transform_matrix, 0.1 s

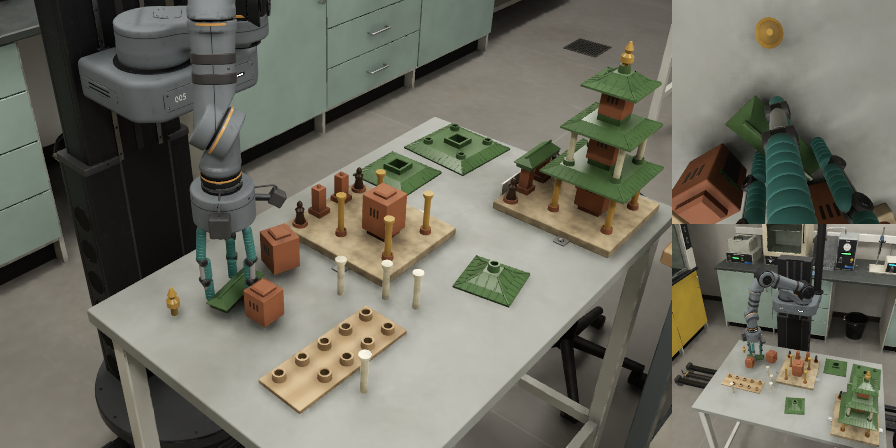R 396 -133 26, -1 0 -100, -97 -25 1, 60. Camera 1225 -765 856, -56 60 -57, 73 68 0
matrix: 0.252 -0.968 -0.006 0.396 -0.968 -0.252 0.000 -0.133 -0.002 0.006 -1.000 0.026; gripper: 0.060

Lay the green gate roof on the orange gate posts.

matrix: 0.239 -0.971 -0.005 0.395 -0.971 -0.239 -0.002 -0.129 0.001 0.005 -1.000 0.066; gripper: 0.053
